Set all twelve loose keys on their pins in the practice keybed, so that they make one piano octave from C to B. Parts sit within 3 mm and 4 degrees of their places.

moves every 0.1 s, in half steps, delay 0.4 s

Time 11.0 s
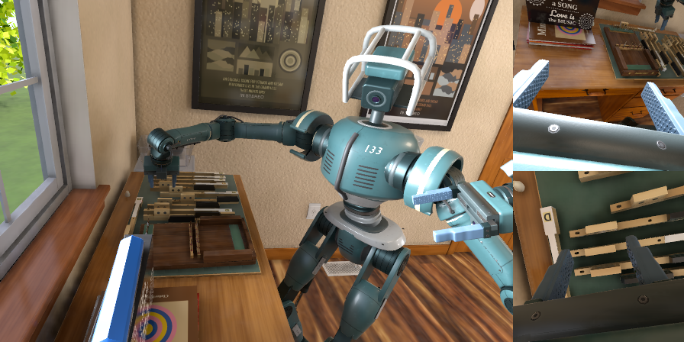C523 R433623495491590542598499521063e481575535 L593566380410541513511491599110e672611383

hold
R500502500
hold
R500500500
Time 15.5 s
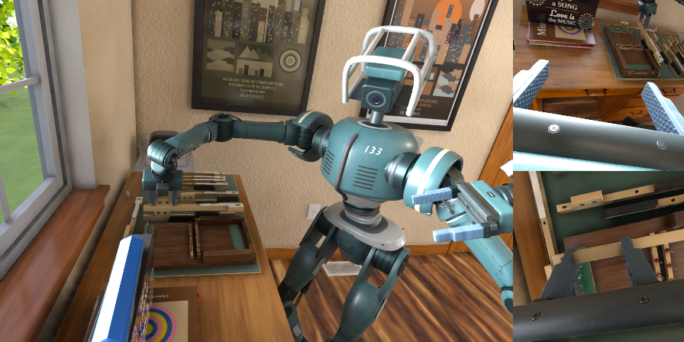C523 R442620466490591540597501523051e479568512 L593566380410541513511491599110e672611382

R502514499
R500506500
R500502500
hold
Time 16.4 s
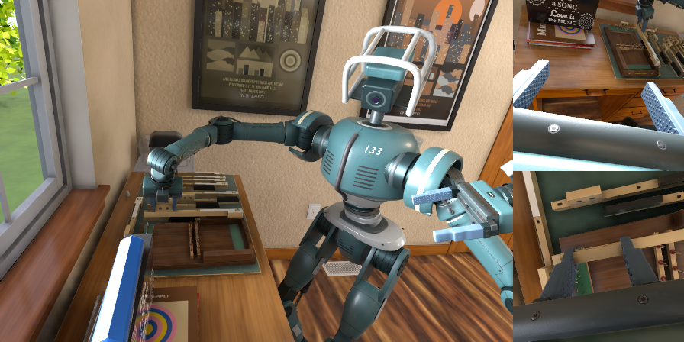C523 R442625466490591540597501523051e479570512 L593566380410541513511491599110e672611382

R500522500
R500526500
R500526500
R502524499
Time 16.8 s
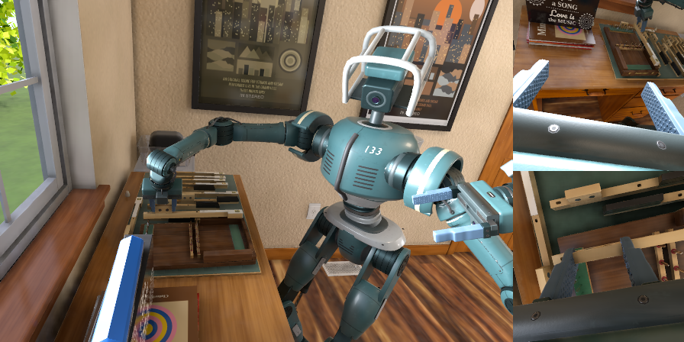C523 R442627465491591540597500523051e479571511 L593566380410541513511491599110e672611382

R502520499
R500512500
R500504500
R500502500
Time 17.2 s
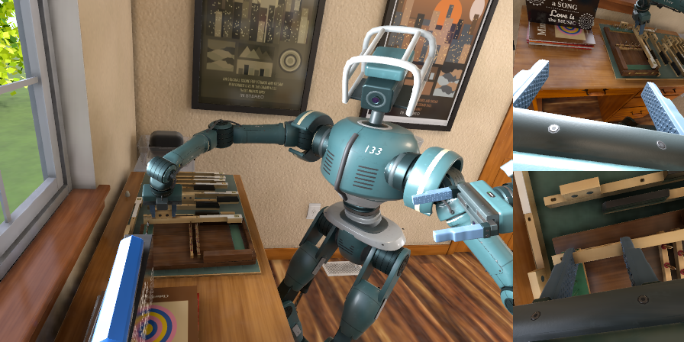C523 R442632465491591541597500523051e480573510 L593566380410541513511491599110e672611382

hold
hold
R500502500500500500512
hold
hold
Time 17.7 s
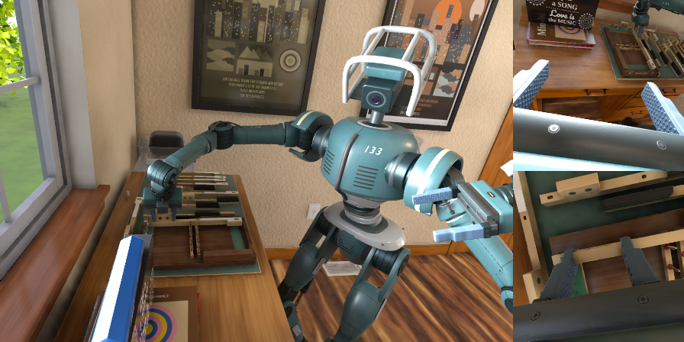C523 R442634465490591540597500523051e480574510 L593566380410541513511491599110e672611382

hold
hold
hold
R500488500
R500474500
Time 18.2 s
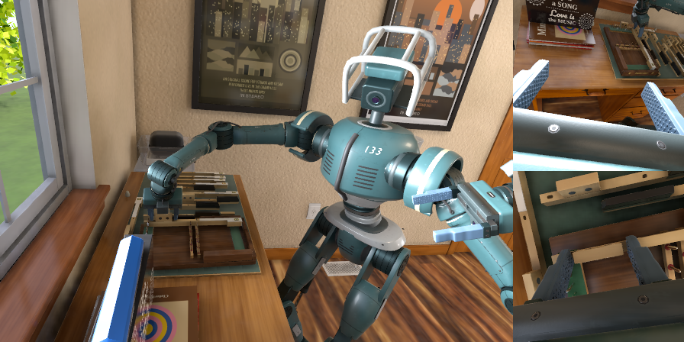C523 R442635465490591540597501523063e480574510 L593566380410541513511491599110e672611382

R496458509
R492452523
R488464547502502499500
R483482567
R476496587500502500500
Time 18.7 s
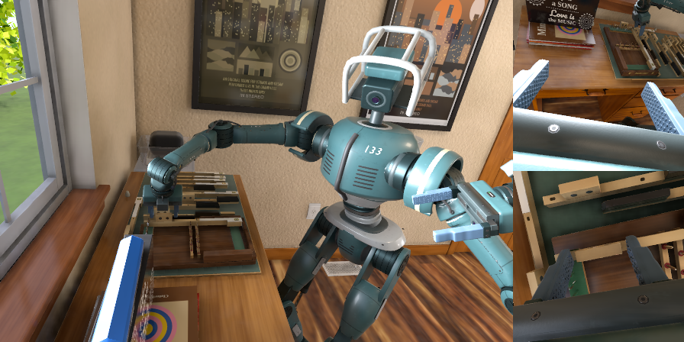C523 R442631465490591540597500523063e480573511 L593566380410541513511491599110e672611382

R472500601500504500500
R472506603
R474516596
R480530578502502499500
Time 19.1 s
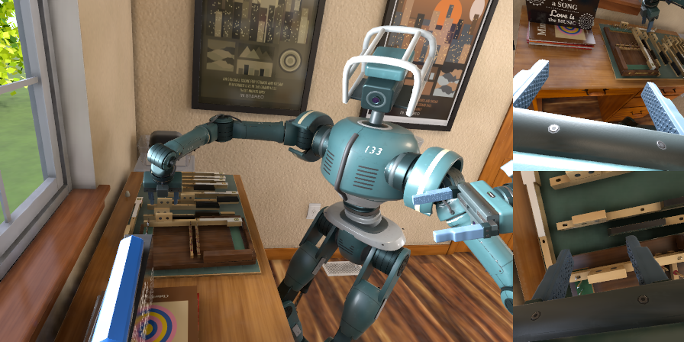C523 R439625476491591541598500522063e479570518 L593566380410541513511491599110e672611382

R487538558
R492534531
R495522514
R499510502
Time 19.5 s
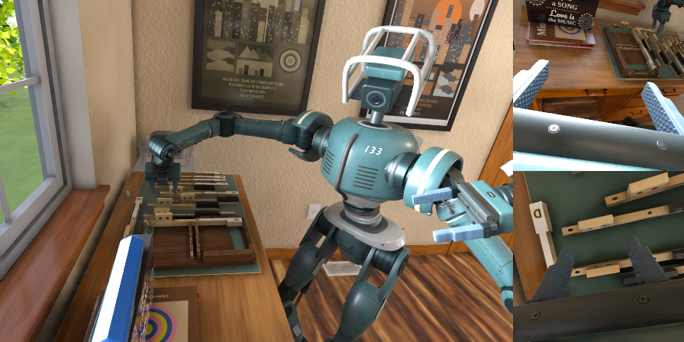C523 R434627497491591541598500520063e481570534 L593566380410541513511491599110e672611382

hold
R500500500
hold
R500502500
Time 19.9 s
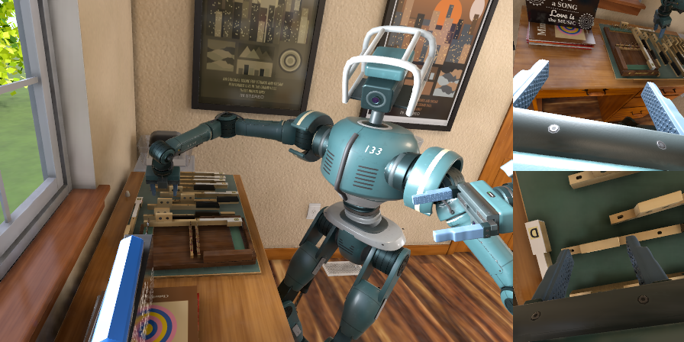C523 R432633503492591542598500519063e482572539 L593566380410541513511491599110e672611382

R500508500498500501500
R500514500496500501500
R500524500
R500530500
R500532500
R500528500499500502500
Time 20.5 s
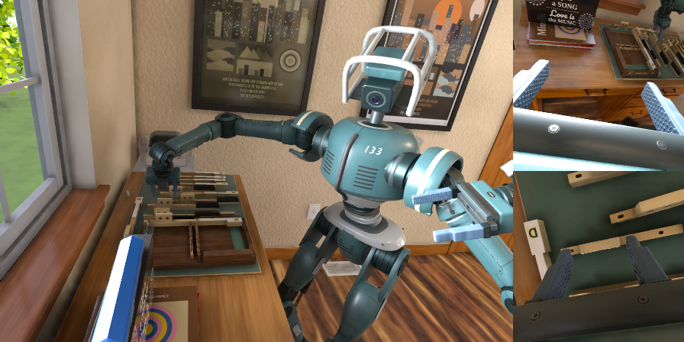C523 R432634503491591541598500519063e482572539 L593566380410541513511491599110e672611382

R500520500
R500510500
R500504500
hold
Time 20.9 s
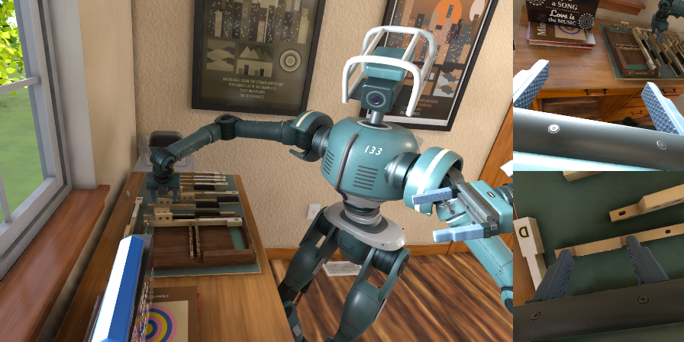C523 R432640503491591540598501519063e482574539 L593566380410541513511491599110e672611382

R500500500500500500477
hold
hold
hold
hold
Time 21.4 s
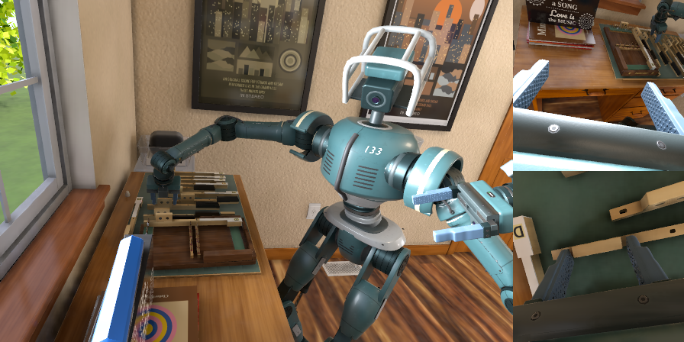C523 R432642503490591540598502519063e482575539 L593566380410541513511491599110e672611382

hold
hold
hold
R500490500
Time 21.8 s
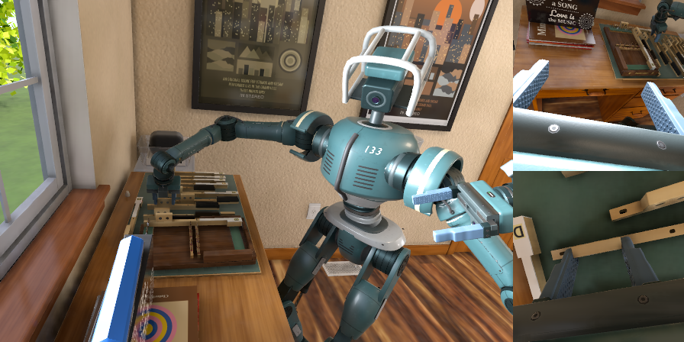C523 R432642503490591540598502519051e482575539 L593566380410541513511491599110e672611382

R500474500
R501450498
R502430493e499468504
R505418480e496468495
R507416465e492472479
R514430444501498498500
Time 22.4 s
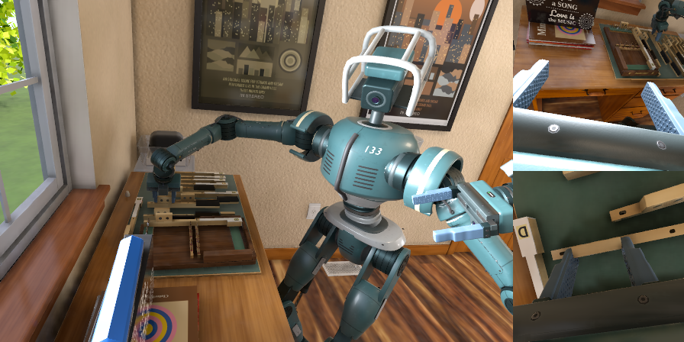C523 R432639503490591540598502519051e482575540 L593566380410541513511491599110e672611382

R519446426
R525472410
R525490402500498500500
R526500399
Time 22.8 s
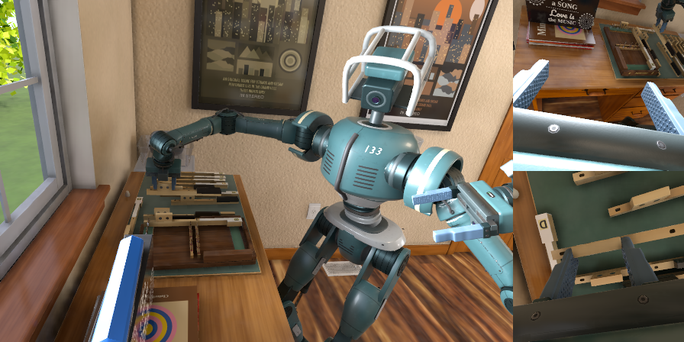C523 R433623498490591540598502520051e482569539 L593566380410541513511491599110e672611382

R525502402500498500500
R522508415500498500500
R519514433
R513514455498498501500
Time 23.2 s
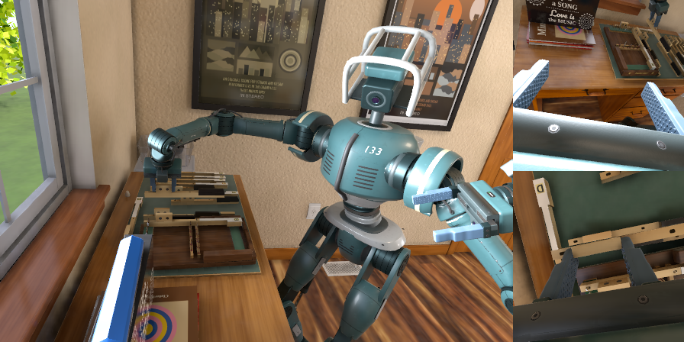C523 R438617479490591540598501521051e479567526 L593566380410541513511491599110e672611382

R507508471
R503504487
hold
hold
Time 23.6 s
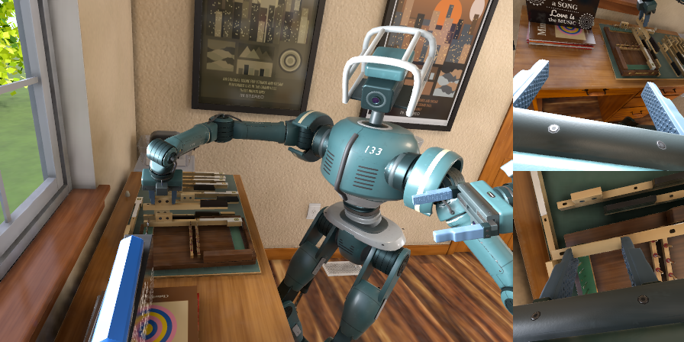C523 R443619463490591540598501522051e479568510 L593566380410541513511491599110e672611382

R500500500
hold
R500506500502500499500
R501512502
R501518502
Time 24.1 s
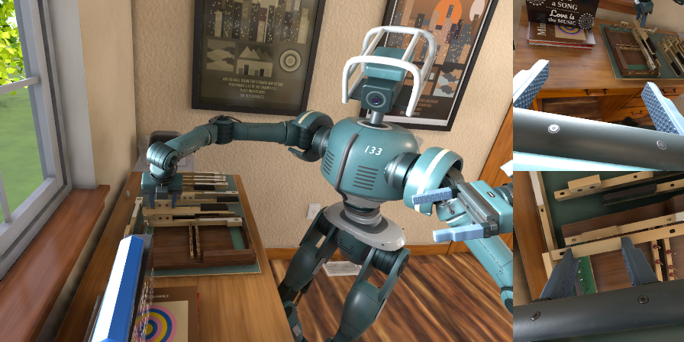C523 R443620460489591539597502523051e480569507 L593566380410541513511491599110e672611382

R499522504
R499522502
R500520500
R500518500
R500518500
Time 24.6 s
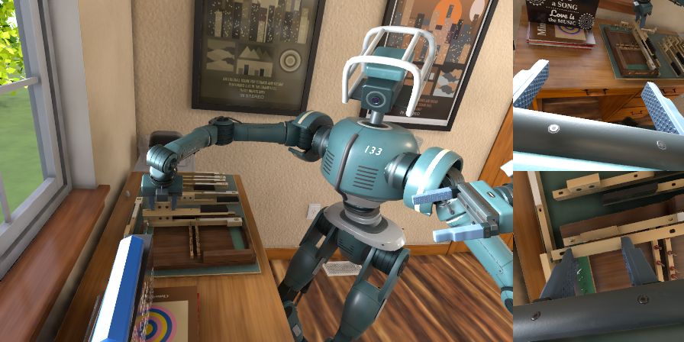C523 R443622460490591540597501523051e480570507 L593566380410541513511491599110e672611382

R500520500
R502524499
R500526500
R500524500
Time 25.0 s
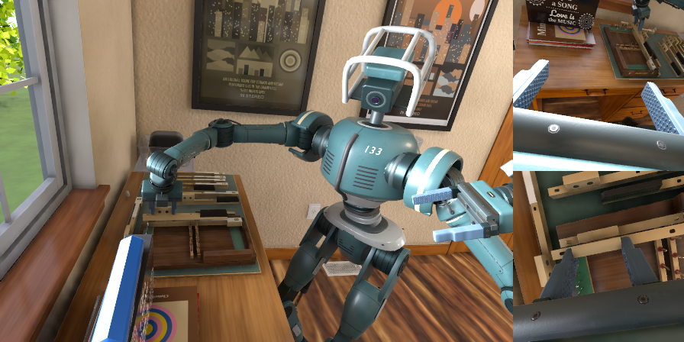C523 R443627460489591540597501523051e480572507 L593566380410541513511491599110e672611382

R500516500
R502510499
hold
R500502500
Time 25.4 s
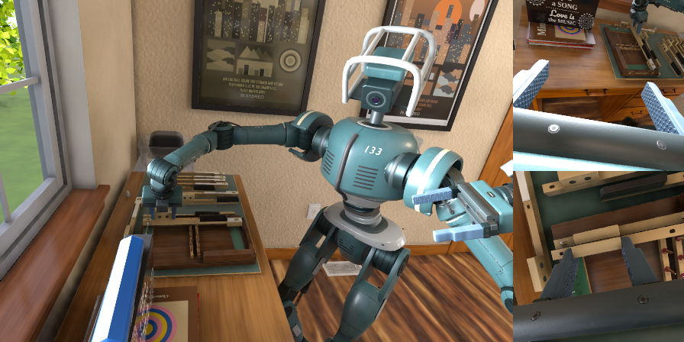C523 R443631461489591540597501523051e480574507 L593566380410541513511491599110e672611382

hold
R500500500
R500500500500500500512
hold
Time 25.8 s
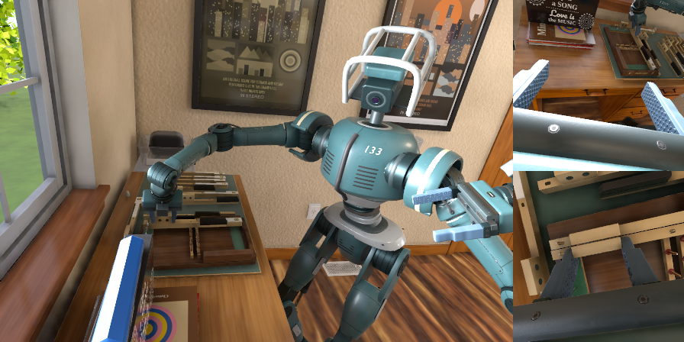C523 R443634461489591540597501523051e480575507 L593566380410541513511491599110e672611382

hold
hold
hold
hold
R500488500
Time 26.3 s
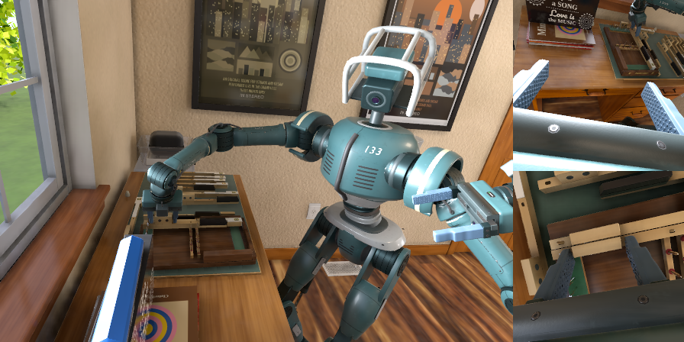C523 R443634460489591540597501523063e480575507 L593566380410541513511491599110e672611382

R501474502
R499458511
R494454522
R488466547502500499500
R484484569
R477496591
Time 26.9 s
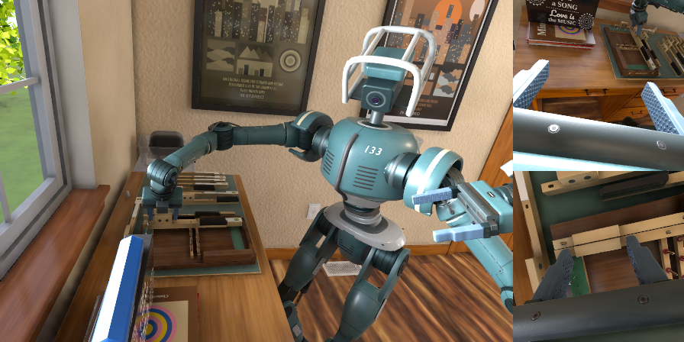C523 R443631461489591540597501523063e480574507 L593566380410541513511491599110e672611382

R475500604
R472500611502502499500e505488586
R473500613
R472500611502500499500
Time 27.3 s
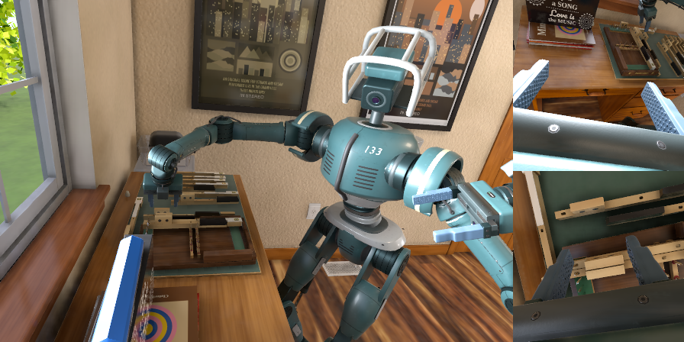C523 R441625472489591540597501523063e479571515 L593566380410541513511491599110e672611382

R472500611
R472500611
R473500613
R472500611502500499500
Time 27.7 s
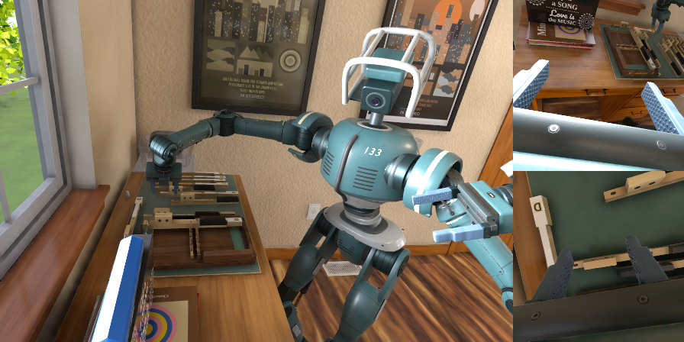C523 R435625495490591541598501522063e480569533 L593566380410541513511491599110e672611382

R472500611
R472500611
R472500611502502499500
R473508607
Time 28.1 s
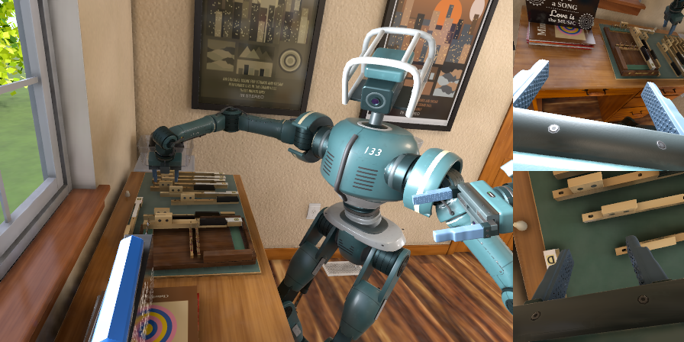C523 R429625518490590541597501522063e485569549 L593566380410541513511491599110e672611382

R475518598e518496526
R480530580
R485538560
R492536533
